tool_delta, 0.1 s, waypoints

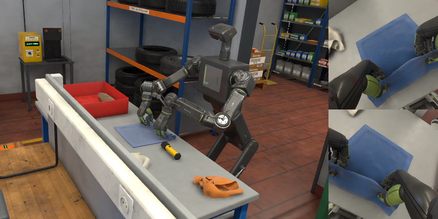R -26 789 1827, 49 87 10, -75 48 -46, 8, tips 16 35 124, 21 59 125, 4 58 125, -13 56 122, -28 57 109. L 55 788 1702, 31 86 40, 75 -48 46, 8, tips 15 -31 125, 21 -54 125, 4 -55 126, -13 -55 122, -28 -57 109. Base. Camera 1670, 3 36 93, 100 -8 0

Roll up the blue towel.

R500504497488500498517t499490500i500509500m499509500r500512500l500512500 L501497497512500502515t499503500i500488500m501489500r500489500l501488500 B500500500
